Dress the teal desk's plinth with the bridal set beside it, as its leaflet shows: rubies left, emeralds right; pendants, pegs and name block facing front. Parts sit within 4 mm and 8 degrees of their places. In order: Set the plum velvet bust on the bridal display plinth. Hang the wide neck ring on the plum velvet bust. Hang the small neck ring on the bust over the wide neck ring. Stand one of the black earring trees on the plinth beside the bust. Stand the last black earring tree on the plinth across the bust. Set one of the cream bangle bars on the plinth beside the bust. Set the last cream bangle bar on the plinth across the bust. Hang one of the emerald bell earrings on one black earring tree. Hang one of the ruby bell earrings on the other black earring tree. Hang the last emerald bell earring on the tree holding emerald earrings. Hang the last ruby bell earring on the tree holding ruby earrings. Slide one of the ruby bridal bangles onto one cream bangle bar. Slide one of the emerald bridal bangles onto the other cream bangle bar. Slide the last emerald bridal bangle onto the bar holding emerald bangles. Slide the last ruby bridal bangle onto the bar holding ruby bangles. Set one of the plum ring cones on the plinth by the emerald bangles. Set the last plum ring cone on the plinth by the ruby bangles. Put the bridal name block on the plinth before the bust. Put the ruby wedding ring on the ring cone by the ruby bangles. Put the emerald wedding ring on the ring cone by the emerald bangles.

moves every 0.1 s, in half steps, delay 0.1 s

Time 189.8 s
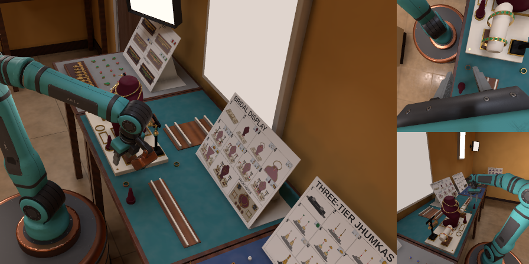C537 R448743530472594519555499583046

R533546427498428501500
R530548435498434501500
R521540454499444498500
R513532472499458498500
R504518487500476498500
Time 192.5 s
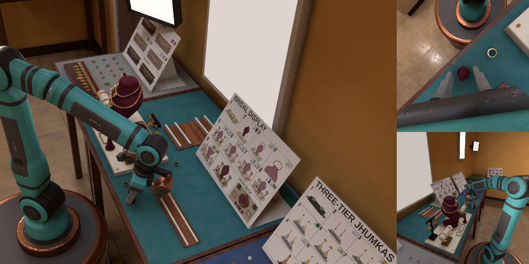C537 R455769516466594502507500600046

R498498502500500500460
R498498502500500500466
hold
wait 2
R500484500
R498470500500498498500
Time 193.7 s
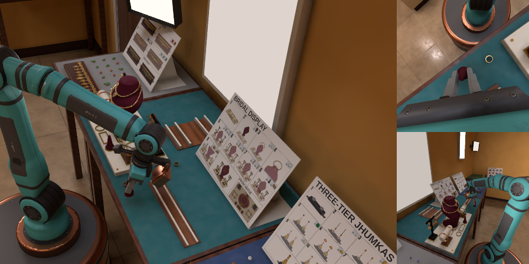C537 R452757517467594496487500599020

R432440543500428500500
R428450557500426502500
R429456565499426502500
R430462572500426500500
R433466575500426500500
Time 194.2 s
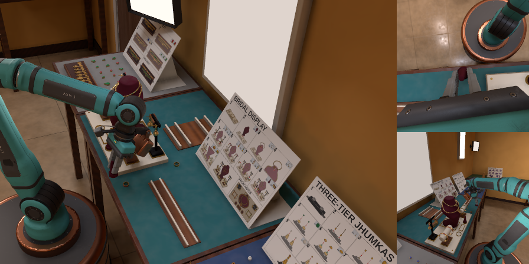C537 R437746530474594477435501576020

R437470580502426501500
R442476584501426501500
R449480585503430500500
R454484584502434499500
R459488581503438501500
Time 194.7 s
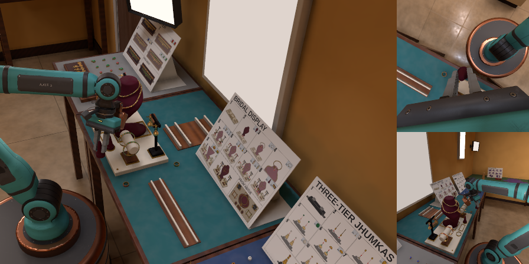C537 R424741548490594466405501530020

R462492579503442501500
R466494579502444502500
R470496580502444500500
R471498581502444500500
R474502585502446502500
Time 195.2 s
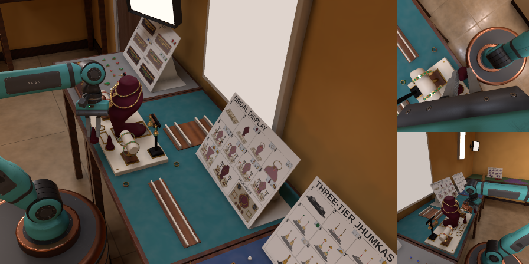C537 R417739565506593465401501486020

R476504587502446502500
R478506589502446502500
R479510594502442501500
R480518600504440502500
R484526609504436502500
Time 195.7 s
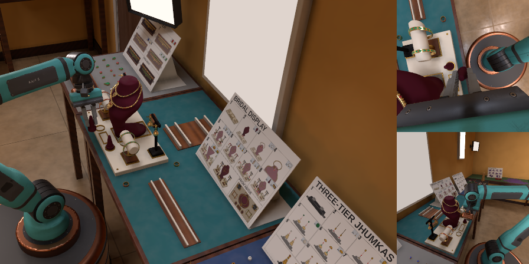C537 R412741584520593470416500445020

R488538617502432501500
R493550620502428501500
R503566610501430501500
R511572594501438502500
R514566567503454501500
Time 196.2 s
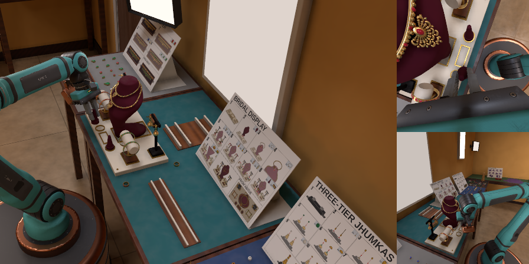C537 R411753608531594484454500411020

R512550541503470501500
R508528518503484501500
hold
hold
hold
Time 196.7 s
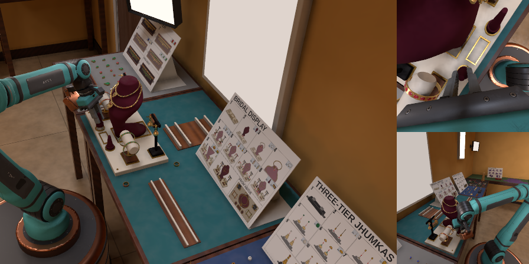C537 R413759613532594489468500405020

R499508503
R497516503
R497522503
R498522501
hold
hold
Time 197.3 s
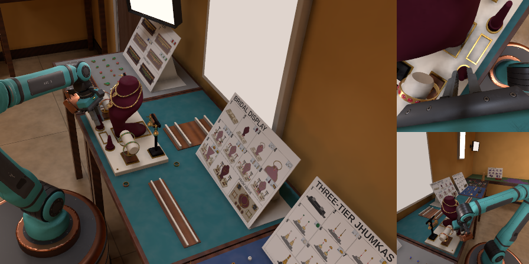C537 R413763613532594489467500405020

hold
hold
hold
R499500503500500500515
hold
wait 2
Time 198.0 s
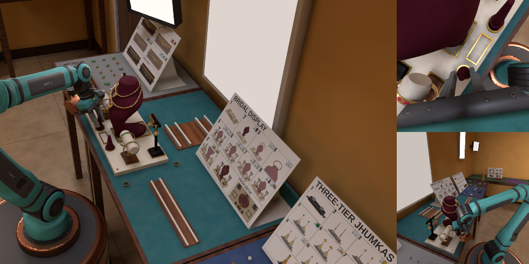C537 R413764613532594489467500405035

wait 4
R497500499
hold
hold
hold
R496482501
R492462503
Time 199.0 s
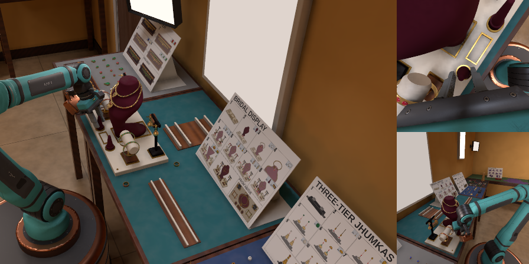C537 R413763613532594489467500405035

R489430504
R486406507
R492380513499508498500
R502368525497518499500
R520368544497526497500
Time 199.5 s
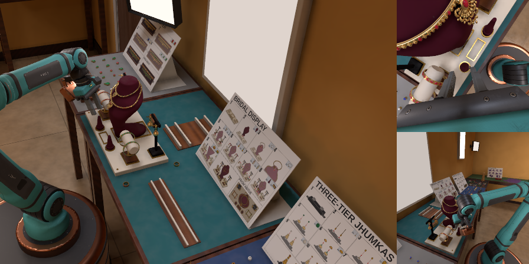C537 R411742615533594488464501407035

R537376561497532497503
R557390571498536496500
R575402575498540496500
R593420571498542497500
R609438565497542495500
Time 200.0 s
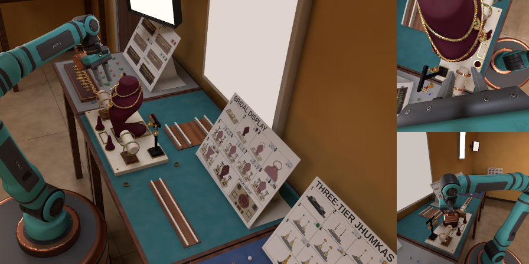C537 R424718630529593478440500420038

R624466550496544495500
R633492536496544495500
R631526518496544496500
R623556503496540496500
R604588490497538498500
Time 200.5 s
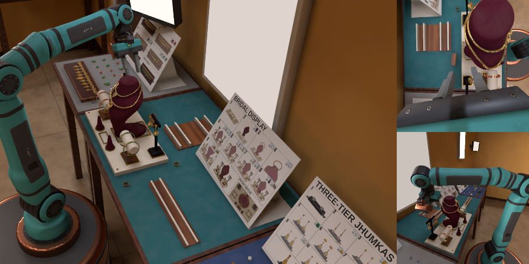C537 R451718637522592467418500443038

R586610484497534498500
R564628483498530496500
R546636482497526496500
R529634485499522497500
R516624487499518497500
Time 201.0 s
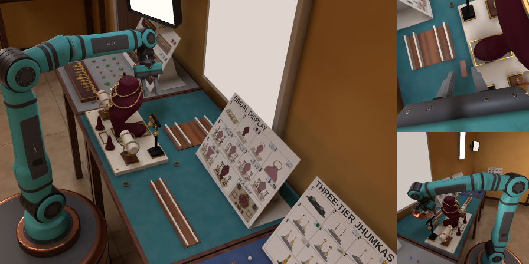C537 R466745634515591461407500464038

R507598492
R502570494500506500500
R499536496
hold
hold
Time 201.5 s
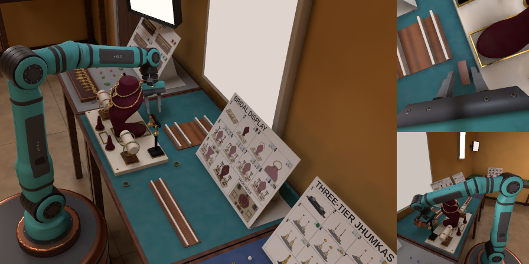C537 R467761633513591460405500469038

hold
hold
hold
R499496497
R499496496
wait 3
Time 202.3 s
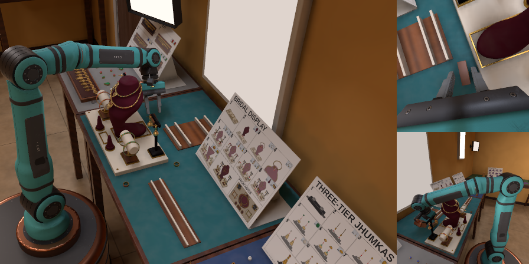C537 R467760633513591460405500469038

R501512498
R501528498500498500500
R501544496
R501546498
R499540497
R498528499
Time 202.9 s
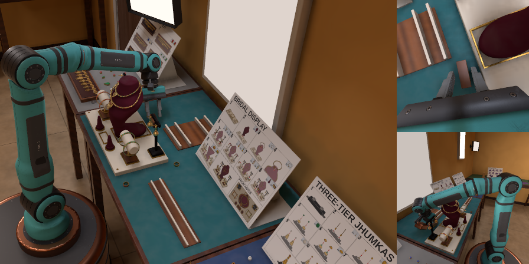C537 R467768633513591460405500468038

R499514497
R499504497
hold
hold
R498496499501500498461
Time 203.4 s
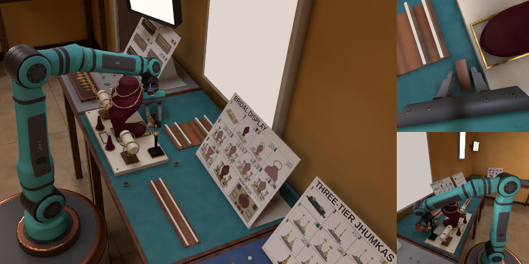C537 R467771633513591460405500468038

hold
hold
R499498497
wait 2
R499484497
R498472499
